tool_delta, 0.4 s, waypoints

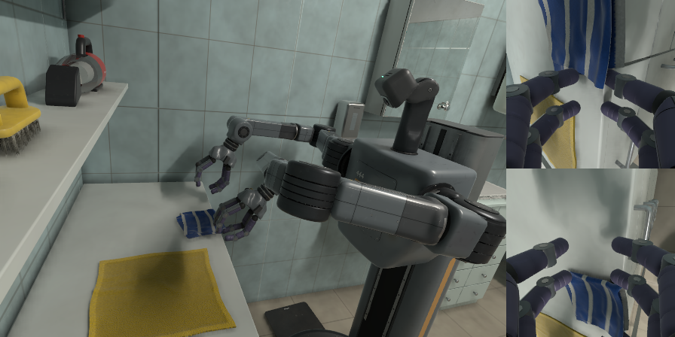R -137 497 1093, -45 88 -15, 84 47 27, 49, tips 22 -34 176, 22 34 176, -22 35 176, -22 -34 176. L -40 556 867, -67 71 -21, 68 70 22, 26, tips 22 21 176, 22 -23 176, -22 -22 176, -22 23 176. Camera 1445, 4 35 94, 99 -11 0

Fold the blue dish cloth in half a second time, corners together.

R500500500500500500501t500500500i500500500m500500500r500499500 L500504498500500500483t500490500i500508500m500510500r500492500
